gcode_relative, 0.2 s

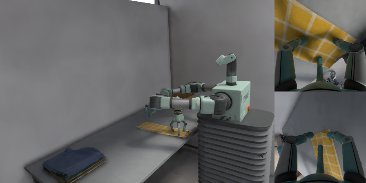R 718 21 867, 48 49 -73, -64 -37 -67, 43, tips 0 -29 147, 25 15 147, -25 15 147. L 377 91 796, 0 0 -100, -49 -87 0, 76, tips 0 46 147, 41 -24 147, -38 -24 147. Base. Camera -322 1380 1492, 63 -74 -24, -77 -63 -8

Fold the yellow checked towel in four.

T2 G91 G1 X-10.3 Y-0.6 Z0.1 A0.0 B0.0 C0.0 S77.2
